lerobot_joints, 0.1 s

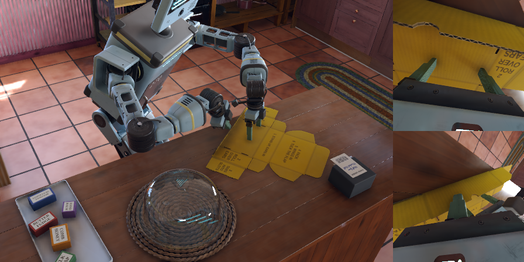R joints 107 47 -78 117 83 -66 64, 491 -99 66, 22 47 -86, -16 88 44, 0. L joints 119 6 -98 71 87 -81 65, 582 -7 16, 12 0 -99, 0 100 0, 100. Torso joints 394. Base. Camera 936 -1364 1104, -33 71 -63, 89 45 5
{"right_j1.pos": 107.1, "right_j2.pos": 46.5, "right_j3.pos": -78.3, "right_j4.pos": 117.2, "right_j5.pos": 82.7, "right_j6.pos": -65.9, "right_j7.pos": 64.1, "right_grip.pos": 0, "left_j1.pos": 119.1, "left_j2.pos": 5.7, "left_j3.pos": -97.5, "left_j4.pos": 70.7, "left_j5.pos": 87.3, "left_j6.pos": -80.5, "left_j7.pos": 65.4, "left_grip.pos": 91, "t1.pos": 394.1, "forward.pos": 0.0, "left.pos": 0.0, "turn_left.pos": 0.0}

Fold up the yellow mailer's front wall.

{"right_j1.pos": 107.1, "right_j2.pos": 44.7, "right_j3.pos": -78.1, "right_j4.pos": 112.2, "right_j5.pos": 84.1, "right_j6.pos": -66.7, "right_j7.pos": 62.5, "right_grip.pos": 0, "left_j1.pos": 117.8, "left_j2.pos": 5.6, "left_j3.pos": -98.1, "left_j4.pos": 70.4, "left_j5.pos": 87.1, "left_j6.pos": -79.6, "left_j7.pos": 65.3, "left_grip.pos": 91, "t1.pos": 393.5, "forward.pos": -0.1, "left.pos": -0.1, "turn_left.pos": 0.0}
